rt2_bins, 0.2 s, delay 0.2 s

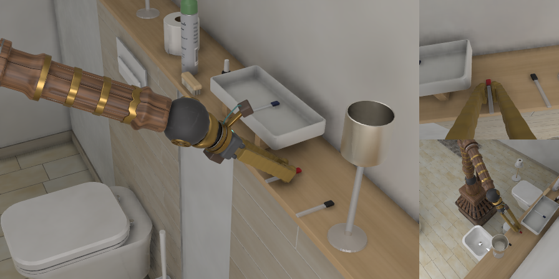R 889 -232 25, 76 1 -65, 2 -100 0, 9. Camera 218 -1172 934, 37 72 -59, 89 -45 1

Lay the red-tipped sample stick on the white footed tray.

0 128 125 134 128 128 128 239
